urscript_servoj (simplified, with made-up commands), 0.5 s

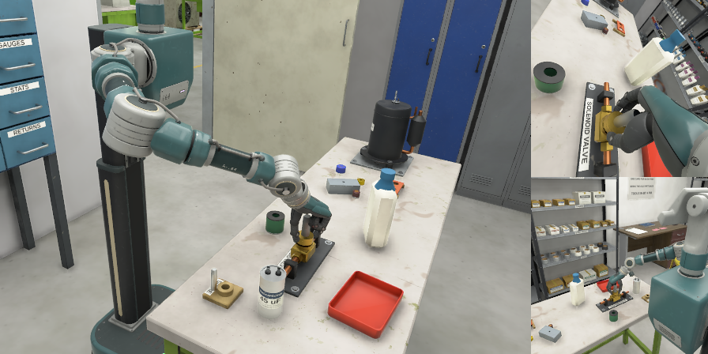R joints 85 45 -108 84 111 -36 -35, 593 -117 924, -1 0 -100, 48 88 0, 36, tips 16 20 124, 24 72 125, 6 72 125, -10 43 56, -22 41 51. Torso joints 764. Base. Camera 854 -996 1525, -36 82 -44, 90 43 7
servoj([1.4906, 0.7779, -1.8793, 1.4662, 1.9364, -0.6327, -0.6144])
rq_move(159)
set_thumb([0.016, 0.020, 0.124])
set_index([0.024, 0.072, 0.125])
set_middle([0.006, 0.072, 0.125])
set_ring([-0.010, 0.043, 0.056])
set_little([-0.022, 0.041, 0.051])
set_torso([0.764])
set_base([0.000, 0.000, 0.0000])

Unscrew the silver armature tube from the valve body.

servoj([1.3264, 0.5255, -1.5511, 0.9538, 2.1105, -1.3958, -1.6621])
rq_move(200)
set_thumb([0.015, 0.040, 0.119])
set_index([0.022, 0.063, 0.123])
set_middle([0.006, 0.064, 0.122])
set_torso([0.765])
set_base([0.000, 0.000, 0.0002])
